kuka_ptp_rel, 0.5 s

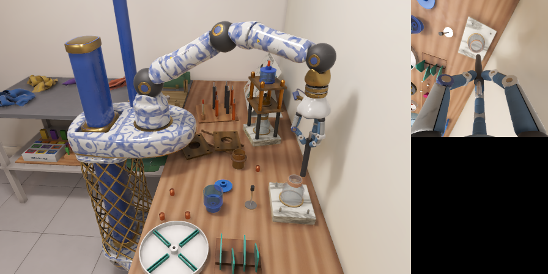R joints 2 54 -50 56 39 80 -34, 616 -247 291, 6 -4 -100, 99 -13 6, 12, tips 0 -15 146, 11 6 146, -12 7 146. Torso joints 587. Base. Camera 368 -997 762, -8 84 -53, 100 9 -1

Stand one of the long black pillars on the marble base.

PTP_REL {A1 12.43, A2 14.04, A3 4.81, A4 -20.47, A5 2.43, A6 1.80, A7 1.62}
GRIP(0.0)
